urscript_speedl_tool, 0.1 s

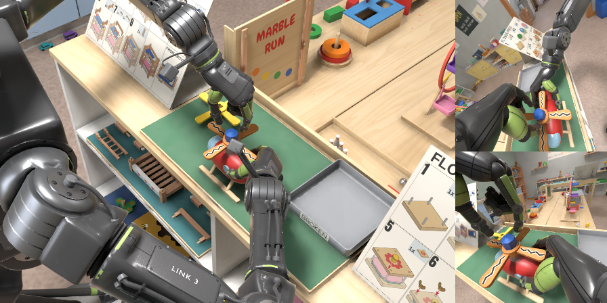R 30 918 808, -52 68 51, 69 -2 73, 44, tips 16 18 124, 21 77 125, 3 77 125, -13 72 122, -27 73 109. L 8 819 836, -1 100 0, -91 -1 42, 23, tips 15 -20 124, 15 -73 125, 6 -44 74, -10 -40 67, -21 -39 60. Base. Camera 994, 0 73 68, 100 0 0

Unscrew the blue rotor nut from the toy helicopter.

speedl(in_tool([0.000, 0.000, 0.000, 0.00, 0.00, 0.00]), a=5) # right
rq_move(179) # right
set_thumb([0.000, 0.000, 0.000]) # right
set_index([0.000, 0.000, 0.000]) # right
set_middle([0.000, 0.000, 0.000]) # right
set_ring([0.000, 0.000, 0.000]) # right
set_little([0.000, 0.000, 0.000]) # right
speedl(in_tool([-0.004, -0.001, 0.061, 0.00, 0.00, 0.00]), a=5) # left
rq_move(194) # left
set_thumb([0.000, 0.000, 0.000]) # left
set_index([0.000, 0.000, 0.000]) # left
set_middle([0.000, 0.000, 0.000]) # left
set_ring([0.000, 0.000, 0.000]) # left
set_little([0.000, 0.000, 0.000]) # left
set_base([0.000, 0.000, 0.00])
